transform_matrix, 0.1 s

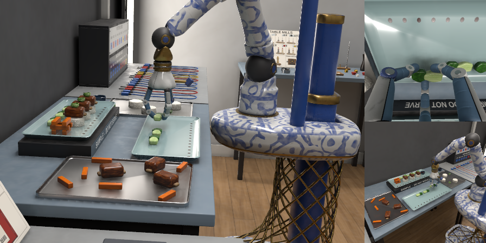R 403 203 53, -1 1 -100, 51 86 0, 31, tips 0 -23 146, 18 11 145, -23 12 146. Base. Camera 290 1780 450, 3 -97 -26, -100 -4 5
matrix: -0.861 0.509 -0.011 0.403 0.509 0.861 0.006 0.203 0.012 -0.001 -1.000 0.053; gripper: 0.031; thumb: 0.000 -0.023 0.146; index: 0.018 0.011 0.145; middle: -0.023 0.012 0.146
base: 0.000 0.000 0.000

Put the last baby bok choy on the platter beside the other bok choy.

matrix: -0.884 0.467 -0.011 0.402 0.467 0.884 0.012 0.211 0.015 0.006 -1.000 0.046; gripper: 0.017; thumb: -0.001 -0.018 0.144; index: 0.019 0.013 0.146; middle: -0.016 0.006 0.143
